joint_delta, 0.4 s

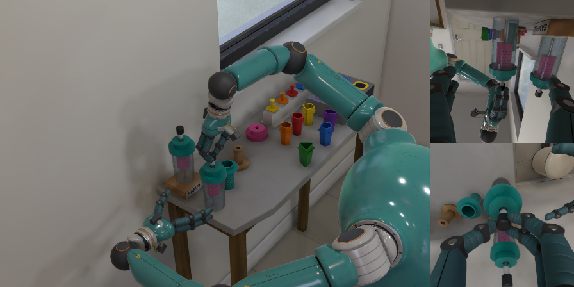R joints 146 51 -83 90 106 -96 7, 535 -52 995, 18 -6 -98, 44 90 3, 11, tips 0 -15 145, 12 16 146, -12 12 146. L joints 91 50 -50 57 -19 87 -2, 576 66 899, -35 -94 1, 94 -35 0, 126, tips 0 76 145, 12 -74 147, -12 -74 147. Torso joints 318. Base. Camera 73 1164 1972, 28 -76 -59, -95 -32 -5

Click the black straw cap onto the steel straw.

R499500499501500501501517t500489500i500510500m500513500 Lt500500499i500499500m500500500 B500500500
